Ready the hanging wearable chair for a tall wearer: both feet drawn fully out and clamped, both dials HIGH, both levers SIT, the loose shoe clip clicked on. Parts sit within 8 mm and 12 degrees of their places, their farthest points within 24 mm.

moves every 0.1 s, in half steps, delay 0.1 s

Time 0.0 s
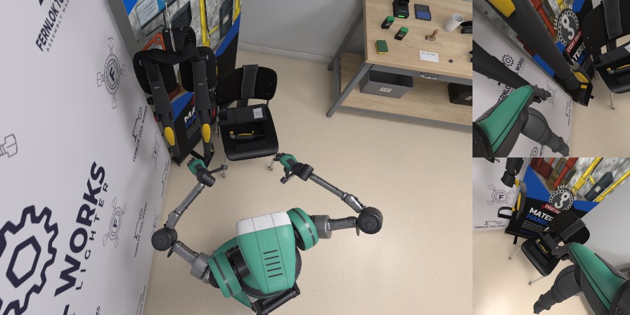C569 R584856370500600501452500588096t515488623i521606624m504606625r487607622l472604602e659795294 L478856364500600501549500413096t515512623i521394624m504394625r487393622l472396602e442840278

hold
R501492498e512510507 L502490499e505506503
R501474498e530518521 L501472498502500501500e514510507
R501454498502500501500e541516531 L503452497e525506510
R501444498e538504535 L503440497e531496508
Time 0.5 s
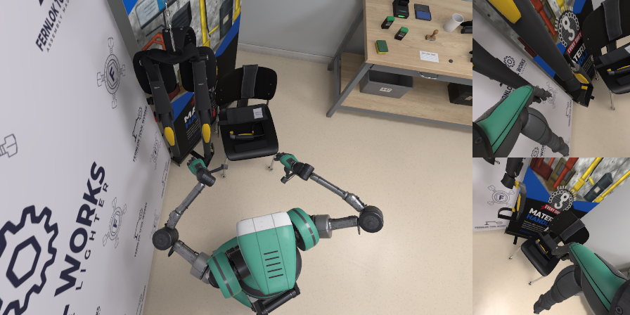C569 R584851370500600501452499588096t515488623i521606624m504606625r487607622l472604602e664797297 L478851364500600502549501413096t515512623i521394624m504394625r487393622l472396602e445841279

R501444498e529492534 L501444498e533488508
R500452500e521486534 L500454500e532486504
R499462502e516484531 L499466502e532488502
R497476503498500499500e512484530 L499478504e531496498
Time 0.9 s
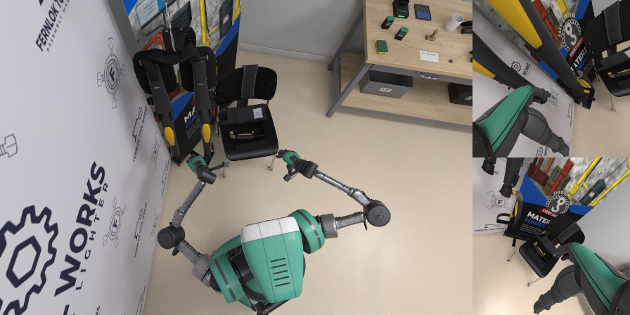C569 R584841370500600501452499588096t515488623i521606624m504606625r487607622l472604602e669795304 L478840364500600501549501413096t515512623i521394624m504394625r487393622l472396602e451838280

R497494503e506496523 L499496502498500501500e525512502
Re504504514 Le516514504
hold
hold
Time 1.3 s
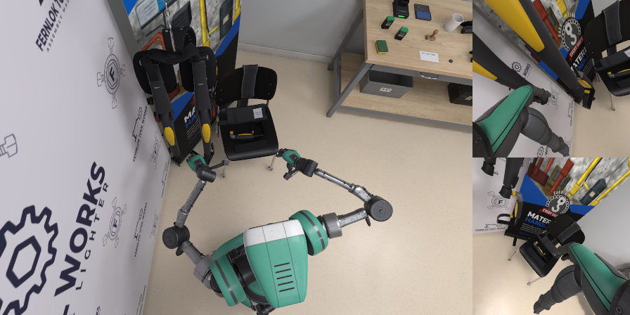C569 R584840371500600500452500588096t515488623i521606624m504606625r487607622l472604602e670795307 L478840364500600500549500413096t515512623i521394624m504394625r487393622l472396602e455840281

hold
hold
Re504518507
Re509540518
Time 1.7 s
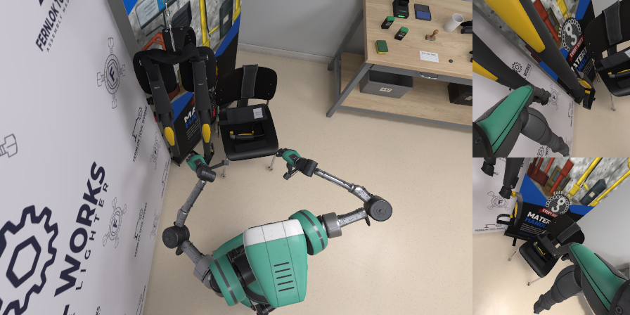C569 R584840370500600501452500588096t515488623i521606624m504606625r487607622l472604602e670796307 L478840364500600501549501413096t515512623i521394624m504394625r487393622l472396602e454840281

Re509554527
Re507552525
Re504548524
R499498498e501540520
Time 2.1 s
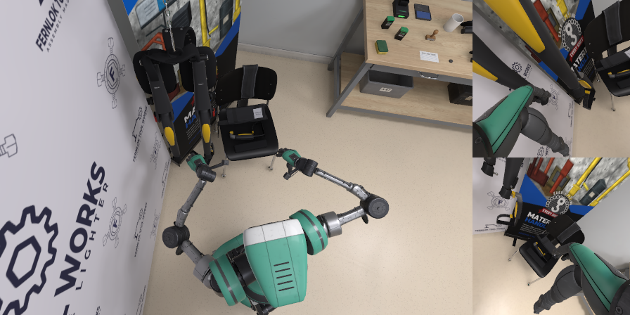C569 R584840370500600500452500588096t515488623i521606624m504606625r487607622l472604602e671806312 L478840364500600500549500413096t515512623i521394624m504394625r487393622l472396602e454840281

Re500526515
hold
hold
R492484502498502507500t500501500i500499500m500499500r500499500l500499500 L500500500502500493500t500499500i500501500m500501500r500501500l500501500
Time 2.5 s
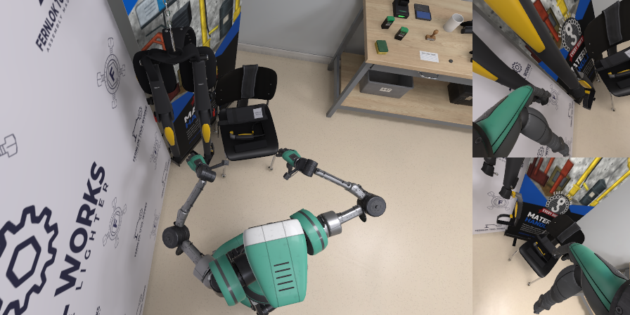C569 R584840370500600500452500588096t515488623i521606624m504606625r487607622l472604602e671810314 L478840364500600501549500413096t515512623i521394624m504394625r487393622l472396602e454840281

R481466507494504518500t500506501i500494501m500493500r500493500l500495503 L498500499505502488500t500494501i500506501m500507500r500507500l500505503
R464440513490508534500t500511501i500489501m500488500r500488500l500492504 L495502495507502480500t500489501i500511501m500512500r500512500l500508504
R451420517485512547500t500515501i500486501m500488500r500488500 L492502492511502472500t500486501i500514501m500512500r500512500
R439402520482516556500t500513500i500488500m500488500r500488500l501493503 L487502489515502463500t500495501i500502500m500501500r500506500l500505502
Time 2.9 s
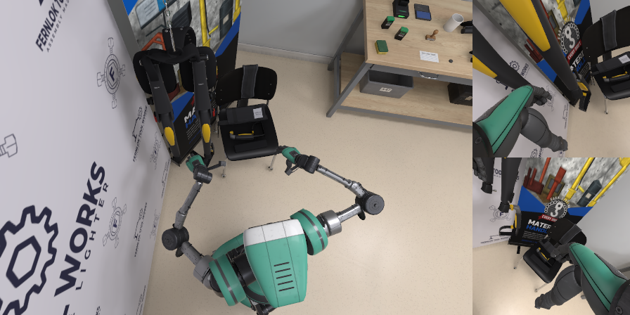C569 R577830372480598494457496590079t515500624i521593626m504595625r488595622l472597606e670812318 L478840364513599505548499412080t515501624i521406626m504405625r488405622l472403606e453844278

R435396521476514560500t500505500i500499500m500497500r500494500l501494503 L480502487518502460500t500482501i500508501m500504500r500505500l500505502
R432394524472510559500t500511500i500495500m500496500r500493500l500491502 L470502481520498458500t500497500i500503500m500505500
R432396524470508558500t500503500i500498500r500498500l500494501 L459500478522494459500t500490500i500505500m500504500
R430398525467504554500t500502500i500497500m500495500r500497500l500497500 L447500472523490461500t500505499i500497499m500501500
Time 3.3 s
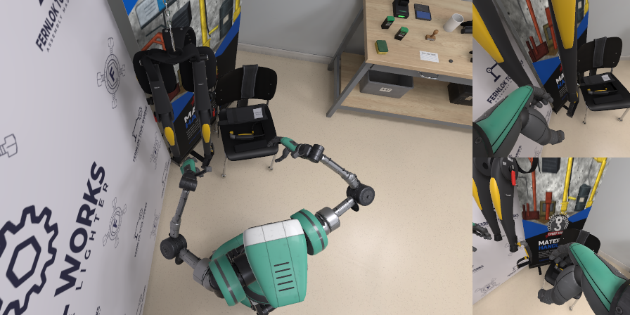C569 R562808376443580481466498594062t515511625i521586626m504588625r488586622l473585610e662819332 L473840361539590519548498412065t515491625i521412626m504410625r488410622l472408608e450853267

R427396523466500552500t500505500i500498500m500498500l499501499e431526576 L439502466523488463500t500496500i500502500m500503500
R426398524463496549500t501520498i500491500m500495500l499503499 L434504459522486465500t500506499i500499500m500501500l501501501
R426398524460494546500t500500499i500501500m500499500r500499500 L430504454523484469500
R426398524458492544500t500492500i500501500m500499500 L429504450520482474500l500501500
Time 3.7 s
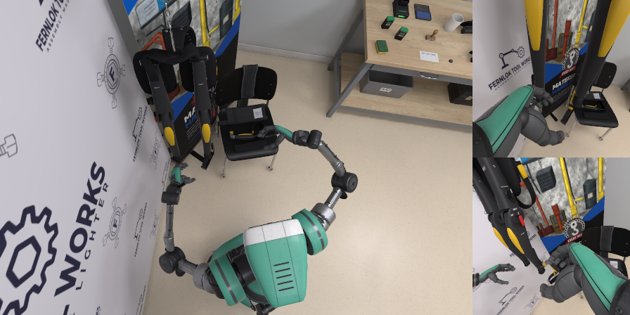C569 R547787380421549462462511592046t516521624i521582626m504584625r488585622l473583611e646823347 L461840354556574538556500417068t515494625i521411626m504411625r488410622l473409609e450863252

R426398524459488540500 L429506450519482478500l500499500
R426398524458486536500 L431506448518482481500
R423398522454484531500 L432506445516482483500
R421398523453482527500 L435506442515480486500
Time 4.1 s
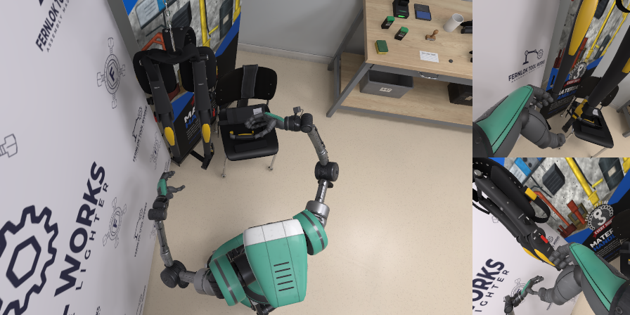C569 R532765384418514444449527582059t515510624i521584626m504584625r488584622l473583611e624820358 L447841344559560554566502425070t515496624i521411626m504411625r488410622l473409608e452870237

R421398523455480524500 L439506441513480488500
R425402522458480519500 L445506446510482491500
R431410520460480514500 L452504452509484494500
R448430514470486510500 L466504464507488496500
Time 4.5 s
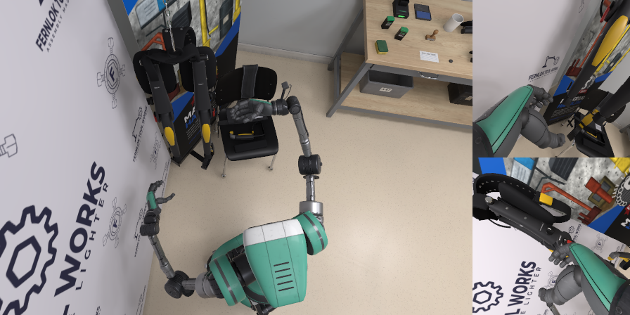C569 R517744388428486432434541563059t515510624i521584626m504584625r488584622l473583611e601807359 L435842333555551566576503435070t515496624i521411626m504411625r488410622l473408608e457874227

R466454511479492507500 L479502475
R486476508489496505500 L491500488502498499500
hold
hold
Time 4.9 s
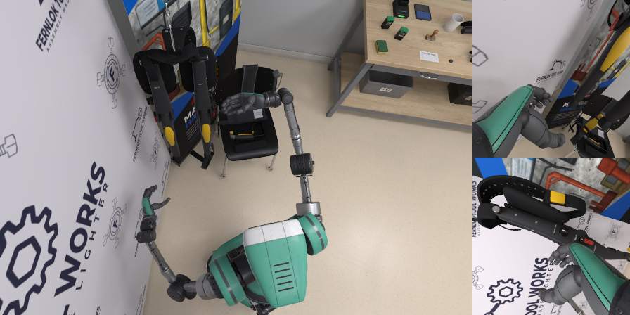C569 R512738389432477431429544555059t515510624i521584626m504584625r488584622l473583611e593799356 L432842329553549569578504437070t515496624i521411626m504411625r488410622l473408608e459876225

R502498501500502500500
hold
hold
hold
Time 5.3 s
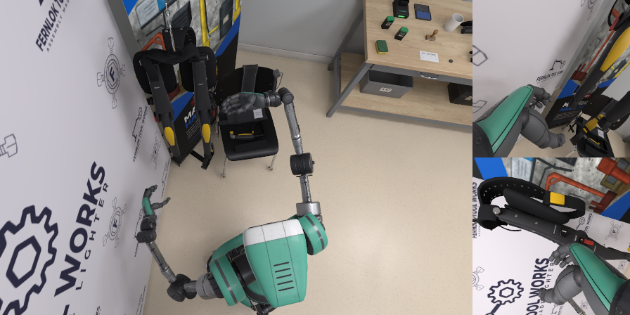C569 R512738389431477431430544555059t515510624i521584626m504584625r488584622l473583611e593799356 L432842330553549569578504437070t515496624i521411626m504411625r488410622l473408608e459876225

hold
B504499498
B511499495
B520498491
B527497488
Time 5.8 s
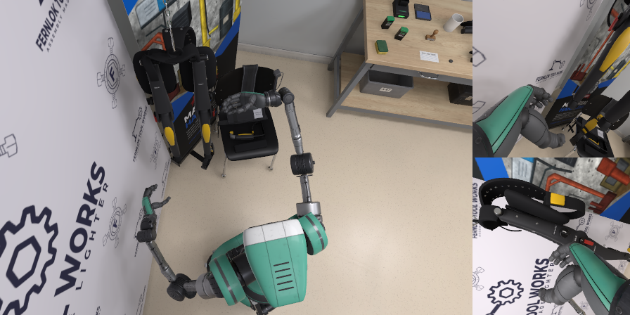C569 R513737391431477432430544556059t515510624i521584626m504584625r488584622l473583611e593800359 L432842332554549569577504437070t515496624i521411626m504411625r488410622l473408608e457876230

B533495485
B536495484
B537495483
B536495483
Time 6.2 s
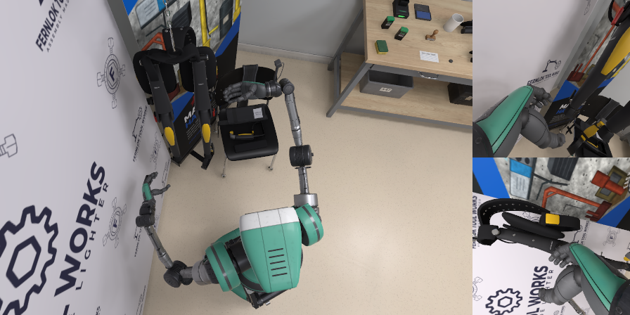C569 R514738406428477435432545559059t515510624i521584626m504584625r488584622l473583611e593800371 L431842351557549566575504433070t515496624i521411626m504411625r488410622l473408608e451876247

B534495484
B530496486
R501500498 B524497489
B516498493
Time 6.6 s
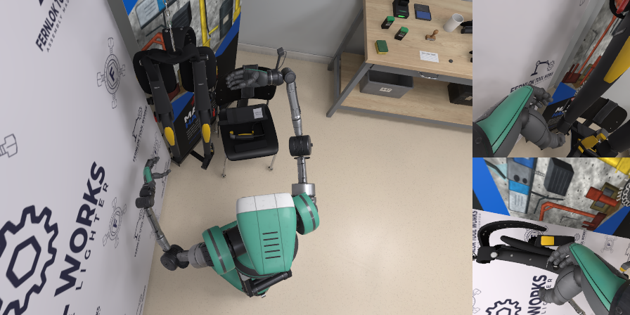C569 R516738421425477438435545562059t515510624i521584626m504584625r488584622l473583611e593800381 L431843369559549563572503430070t515496624i521411626m504411625r488410622l473408608e447876263

hold
hold
hold
R501508487502500501500 B501500500
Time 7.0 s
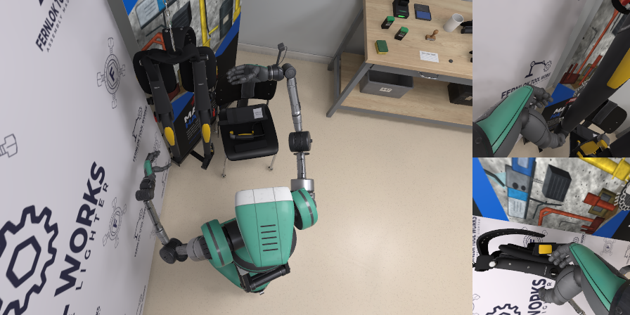C569 R516738423425477438435544562059t515510624i521584626m504584625r488584622l473583611e593800383 L431842372560549563571504430070t515496624i521411626m504411625r488410622l473408608e446875266

R499528488507502502500
R501554479512504505500
R503570464516504506500
R505588441523504508500
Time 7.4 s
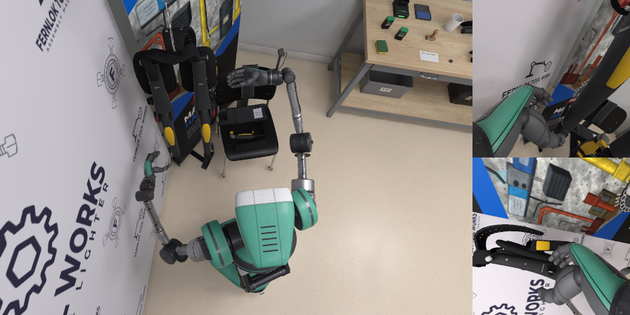C569 R516745421424478439436539566059t515510624i521584626m504584625r488584622l473583611e600813386 L430843373560549563571503430070t515496624i521411626m504411625r488410622l473408608e446876266

R505602431527506509500
R502612429528506511500
R501614432527506509500e572604469
R497616433522506507500e570586461
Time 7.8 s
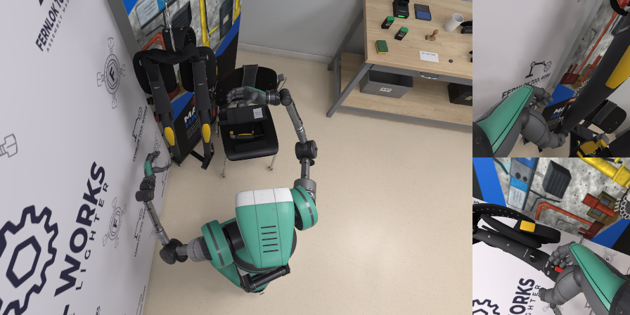C569 R516766408422484439437523574059t515510624i521584626m504584625r488584622l473583611e614836383 L431842373560549563571504430070t515496624i521411626m504411625r488410622l473408608e446876266

R493618434519508501500
R485620436509508494500
R480622439501510487500 L500500500
R473626445494512483500 L499500504
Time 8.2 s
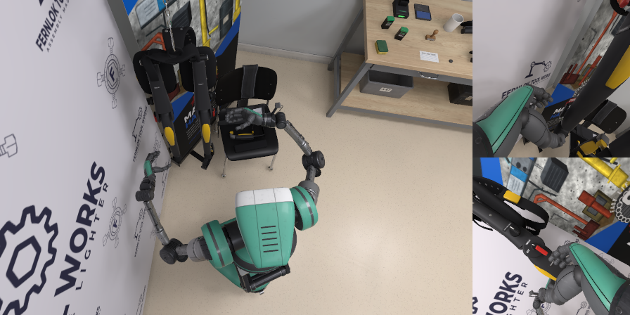C569 R514790395418490443442516580059t515510624i521584626m504584625r488584622l473583611e628848374 L431842373560549563571504430070t515496624i521411626m504411625r488410622l473408608e447875266

R471628445491512480500 L500500508t500496500i500501500m500503500r500503500l500504501
R469628446488512476500 L500502515t500494500i500507500m500508500r500508500l500507501
R469626446488512476500 L500502523500498500500i500510500m500505500r500506500
R470626448488514476500 L498504532t500495500i500504500m500505500r500505500l500504500
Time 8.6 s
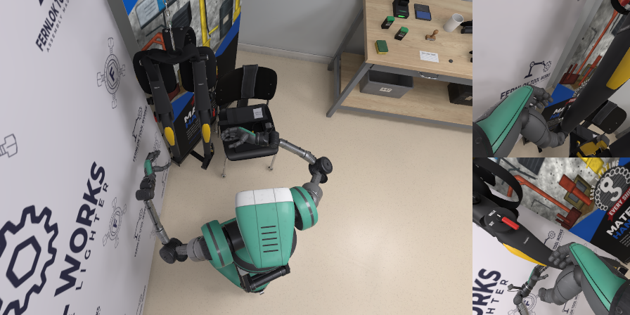C569 R508816385413499451453529583059t515510624i521584626m504584625r488584622l473583611e635851369 L430843375560549563571504430061t515492624i521415626m504416625r488415622l473414609e446875268

R470626448488514476500 L499504535501498502500t500495500i500504500m500504500r500504500l500503500
R468624448488514476500 L498506533501498502500t500497500m500501500
R464620449490516478500 L499504529t501485498i500510498m500504499
R454602452496522478500e440568485 L499502521500498500500t500498500i500502500m500501500
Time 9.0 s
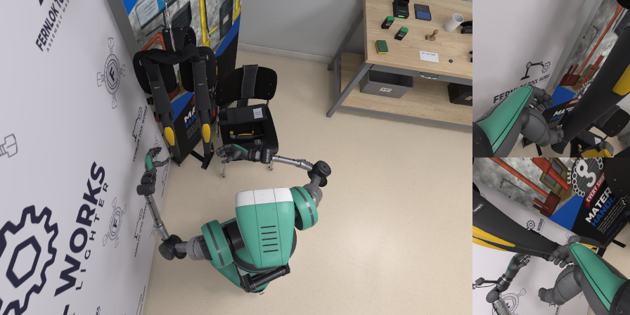C569 R502841375409509459467542584059t515510624i521584626m504584625r488584622l473583611e631861364 L430844381559550564572504430051t515486624i521421626m504419625r488420622l473418609e445874272

R442580459503528479500 L499500513i500498500m500501500
R424546468513538478500 Lt499506501
R408520479522546480500 L499500502
R397496494528548482500e316528501
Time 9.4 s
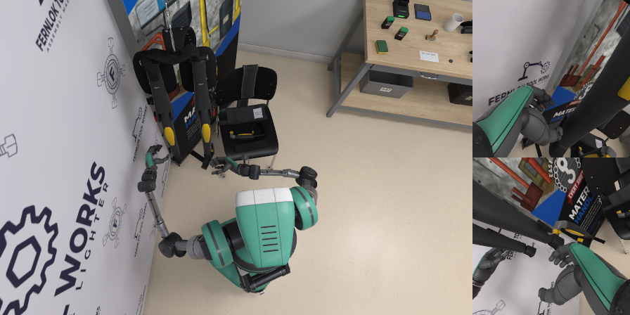C569 R489856368405523480492542590059t515510624i521584626m504584625r488584622l473583611e607875362 L430844384558550564572504431049t515485624i521421625m504421625r488420622l473418609e445874273

R395492511528546482500e325496502
R399496535527542485500e351478500
R405504550524536488500e379470495
R418512559518528491500e410470495
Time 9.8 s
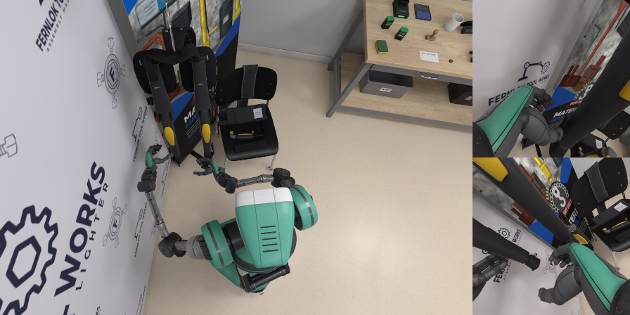C569 R469857372407534514523524594059t515510624i521584626m504584625r488584622l473583611e577873361 L430844384558550564572504431049t515485624i521421625m504421625r488420622l473418609e445874273

R432514557513520493500e433472497
R454512547509512494500e458470507
R471508532505508497500e475468515
R486504518e489476515
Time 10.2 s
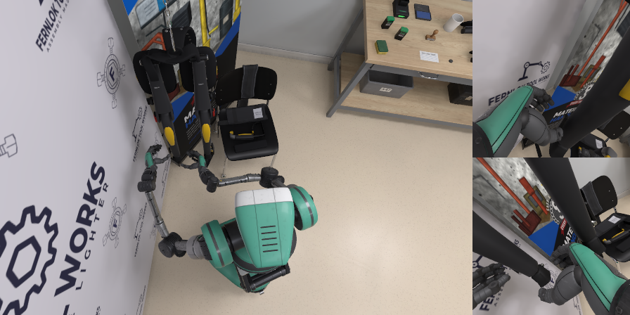C569 R457859383411536529536515592059t515510624i521584626m504584625r488584622l473583611e567867362 L430844384558550564572504431049t515485624i521421625m504421625r488420622l473418609e445874273

R496502507
hold
hold
hold
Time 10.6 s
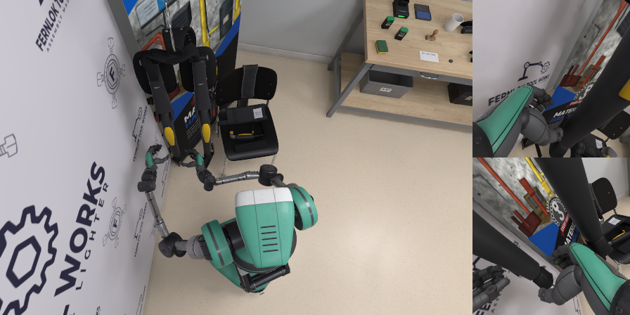C569 R456859384412536530537515592059t515510624i521584626m504584625r488584622l473583611e566865363 L430844384558550564572504431049t515485624i521421625m504421625r488420622l473418609e445874273

hold
R492504502 L504498499
R481508505e489484505 L505498497
R467514509e480472509 L511500495500498500500
R461516510500498500500e476466512 L514500496
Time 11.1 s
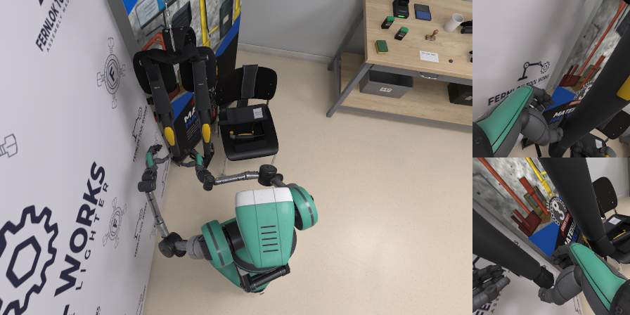C569 R453860385412536530537514592059t515510624i521584626m504584625r488584622l473583611e564863363 L431844384558550564572504431049t515485624i521421625m504421625r488420622l473418609e445874273

R465518509e477472508 L517500495
R475512507e483478505 L517500495
R486506504 L515500496
Rt500504500i500498500m500497500r500497500l499505498 L510498497502498499500
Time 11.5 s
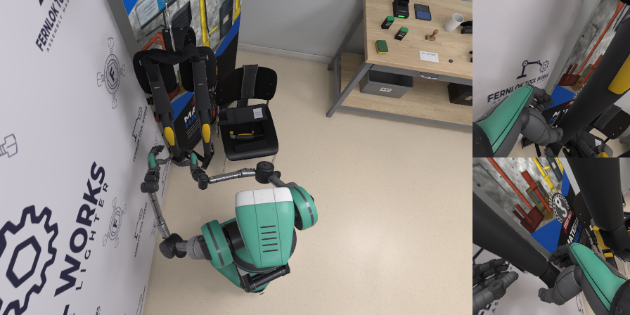C569 R447864387412536530537515592059t515510624i521584626m504584625r488584622l473583611e560858364 L434844383558550565573504432049t515485624i521421625m504421625r488420622l473418609e446875272

Rt500509500i500493500m500492500r500492500l499500498 L506498498
Rt500512500i500489500m500488500r500488500l499496498 L502500499500500500500
Rt500511500i500488500m500488500r500488500l500494499
Rm500499500r500495500l500492499
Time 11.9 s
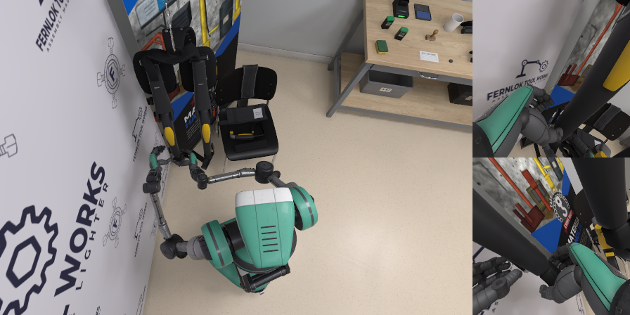C569 R446864387411536529537515592041t515519624i521575626m504575626r488574622l473580609e560858364 L435844383557550565573504432049t515485624i521421625m504421625r488420622l473418609e446876272

Rt500510498i500497499m500499499l500493500
Rt502523494i500493497m500496498r500497499
Rt502531490i499487496m500492497r500495499
Rt502529491
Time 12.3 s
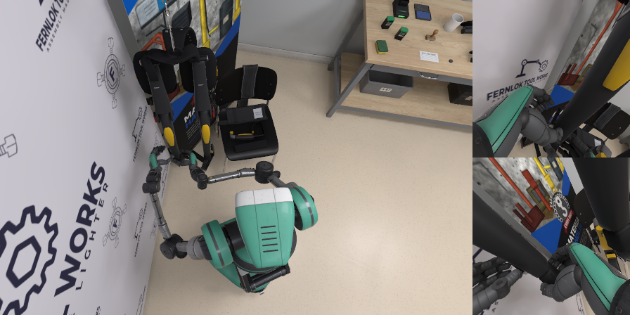C569 R446864387412536529537514592038t516521624i521573625m504575625r487574622l472573609e560858364 L435844383557550565573504432049t515485624i521421625m504421625r488420622l473418609e446876272

Rt502530490i499483496m500489497l500497500
R500498500500500500500i500483496
Rt502530491
hold
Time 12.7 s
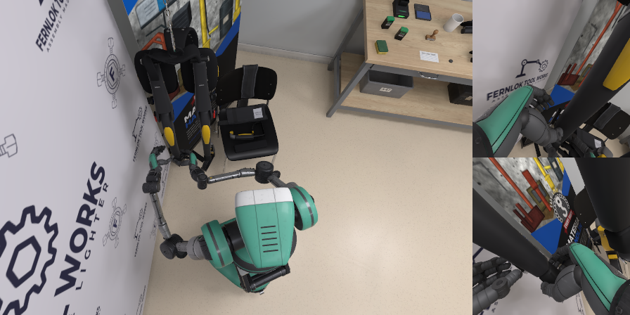C569 R446864387412536530537514592037t516521624i521572625m504574625r487573622l472570609e560858364 L435844383557550565573504432049t515485624i521421625m504421625r488420622l473418609e446876272

hold
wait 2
R502498499 L501498498
hold
L502498499
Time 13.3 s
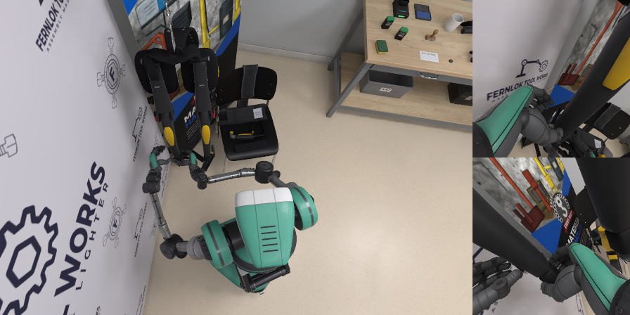C569 R446864387412536529537514592037t516521624i521572625m504574625r487573622l472570609e560858364 L435844383557550565573504432049t515485624i521421625m504421625r488420622l473418609e446876271

hold
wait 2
L511500501500502500500
L519500503500506500500t500497500i500503500m500503500r500503500l500502500
L526502504500508500500t500491500i500508500m500508500r500508500l500507500
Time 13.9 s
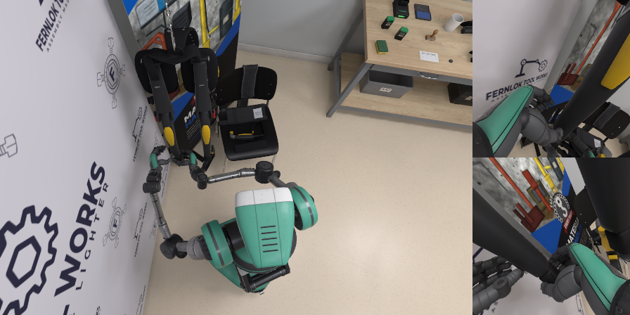C569 R446864387412536530537514592037t516521624i521572625m504574625r487573622l472570609e560858364 L436844383559550564572504431048t515485624i521422625m504421625r488421622l473419609e447876272

L524500504500508500500t500488500i500511500m500512500r500512500l500511500
L515500502t501491498i500504499m500501499r500505500l500505500
Lt502481494i500511497m500501498
L506498498t504468488i499519495m500506497
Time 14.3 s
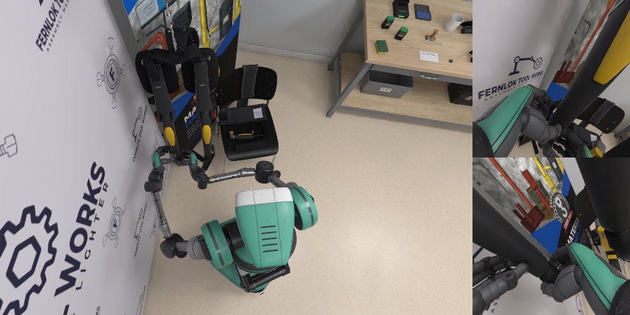C569 R447863387412536529537514592037t515521624i521572625m504574625r487573622l472570609e561858365 L439844384561550562570504429035t515475624i521425625m504426624r488429622l473427609e447876272

R499498498 L505498497t504467488i499521495m500509498
L505498495t505468487i499524493m501513497r500501500l500502500
L505498495t505471488i500521494m501514497r500505500l500505500
L505498497i500512497m500509499r500506500l500506500
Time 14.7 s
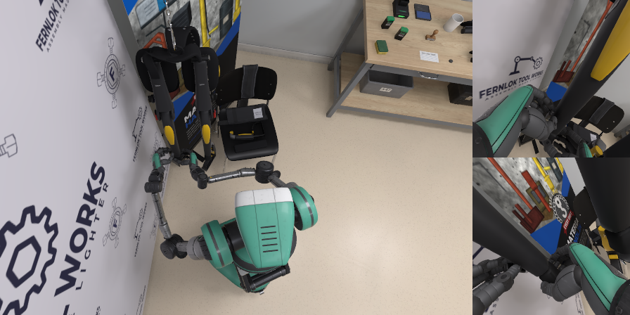C569 R447863387412537530537514592036t516522624i521573625m504574625r487574622l472570609e561858365 L439844382560550562570504429010t514460620i520439622m505431623r488430622l473429609e447876271

Rt500529490r501494498 Lt504482493i500509498r500505500
L506500498499502498500t503487495i500506499m500507499
Lt502495498i500502499m500505499
Lt502501500i500499500m500503499
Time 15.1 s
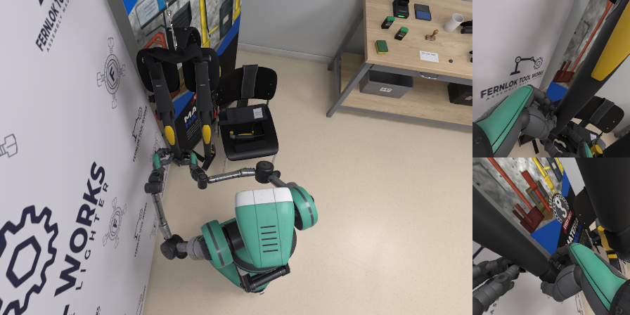C569 R447863387412537530537514592036t516522624i521572625m503574625r487573621l472570609e561858365 L439844382561550562570504428010t514460620i521439623m504431625r488435622l473432609e447876271

Rm501490498r501496499 Lt501505502i500498501m500502500
Lt501507502i500496501m500501500
Lt500504501i500498500
L502500501t500499499i500501499m500501500
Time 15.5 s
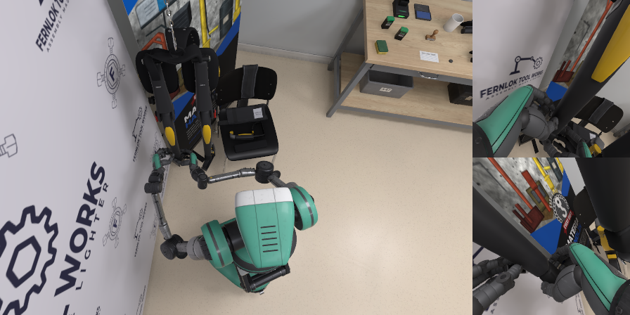C569 R447864387412537530537514592036t515522624i521573625m504575625r488574621l472570609e561858364 L440844382561550562570504428018t515466622i521435624m504431624r488435622l473433609e447876271

L501500502t500496499m500499500r500499500l500499500
L501500502t500498499i500501500r500498500l500498500
L499500502t500499499i500500499m500498500r500497500l500497500
R499500498e499494504 L497500503t500500499i500499500m500497500r500497500l500497500
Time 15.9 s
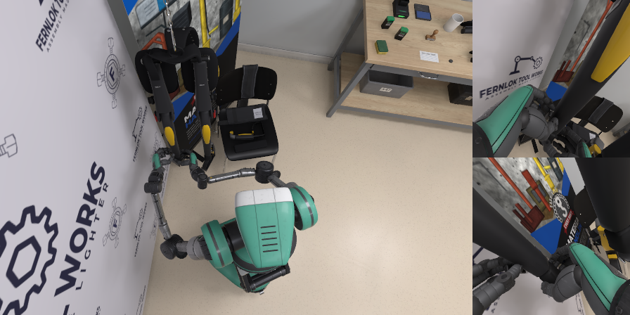C569 R447864387412536530537514592036t515522624i521573625m504574625r488574621l472570609e560858364 L439844382561549562569504428018t514465621i520435624m504429625r488433622l473431609e447876271

R499502498e500488508 Lt500509501i500493501m500494500r500492500l500492500
R501506498e501486510 L496500501t500518503i500488502m500490501r500488500l500489500
R501508498e502490508 Lt501522502m500493500
Re502494506 Lt501514501i500494500m500498500
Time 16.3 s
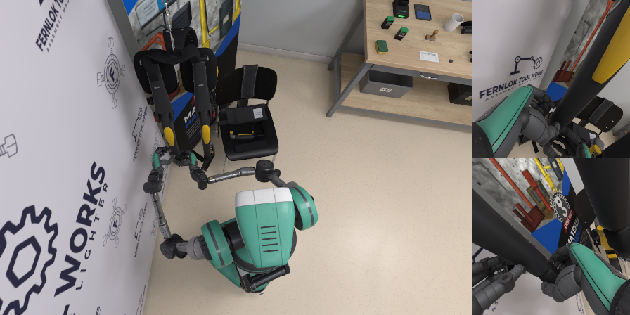C569 R447864386411536529536514592037t515522624i521572625m504574625r488574621l472570609e560856366 L439844382561549562569504428045t515482624i521425625m504420625r488422622l472420610e447876272

Lt500504500i500497500r500499500
hold
R500502500 Lt500498501
hold
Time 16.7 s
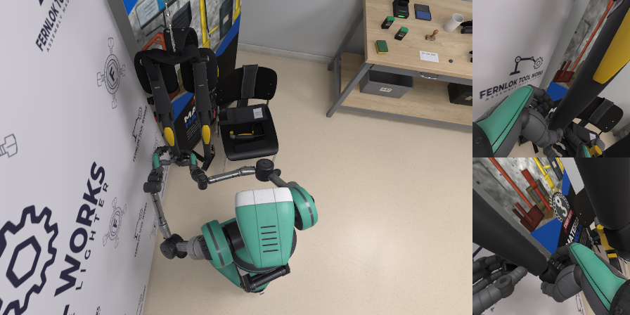C569 R447865386412536530537514592037t515522624i521572625m504574625r488574621l472570609e560856366 L439844382561549562569504428050t515486624i521422625m504421625r488421622l472419610e447876272

hold
R500502500 L500500500501502502500
R501514498e503496503 L497506503497510511500
R501530496e502500501 L493512506491522521500
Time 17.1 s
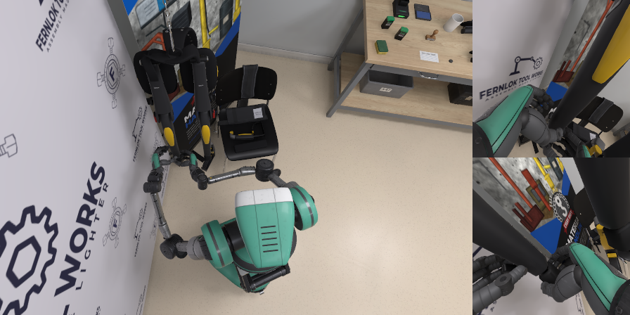C569 R447865386412536529536514592037t515522624i521572625m504574625r488574621l472570609e560855366 L439845382561551560567505426049t515485625i521422625m504421625r488421622l472419610e446875272

R502546493e503510495 L490516509485534531500
R501558489e503520489 L488520509481544538500
R501562489 L488522509482546540500
R501562489 L490522509481546538500t500501500i500499500r500499500l500499500
